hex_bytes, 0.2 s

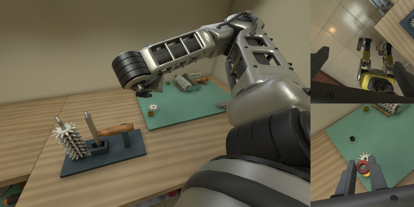R -20 224 402, 14 61 78, 98 0 -17, 22. L -396 -30 -27, 0 100 0, 70 0 72, 110. Base. Head -46 37. Camera 1271, 0 60 80, 100 0 0

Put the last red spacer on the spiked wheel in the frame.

7346006039537FC6E3DB6800800800800800800000800800800800800
